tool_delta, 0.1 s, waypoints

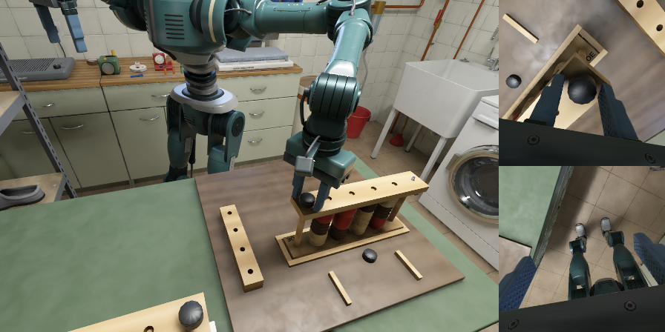R -413 161 649, 0 100 0, -81 0 58, 110. L 130 359 367, 0 100 0, -73 0 69, 39. Base. Camera 544, 3 61 79, 100 -4 0

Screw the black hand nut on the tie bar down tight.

R500500500 L501500499500500466500 B500500500
